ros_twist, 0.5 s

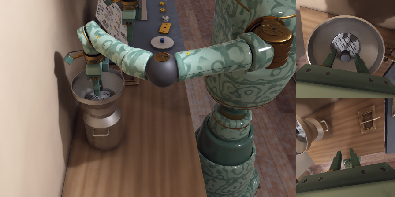R 452 -108 345, 1 11 -99, -8 -99 -12, 26. L 568 116 277, 1 1 -100, -1 -100 -1, 55. Base. Camera 414 947 987, -2 -73 -68, -100 3 0

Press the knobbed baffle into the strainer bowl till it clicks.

right_twist: {linear: {x: 0.000, y: 0.000, z: 0.000}, angular: {x: 0.00, y: 0.00, z: 0.00}}
right_gripper: {position: 0.026}
left_twist: {linear: {x: -0.075, y: 0.068, z: 0.087}, angular: {x: 0.00, y: 0.00, z: 0.00}}
left_gripper: {position: 0.055}
cmd_vel: {linear: {x: 0.000, y: 0.000}, angular: {z: 0.000}}
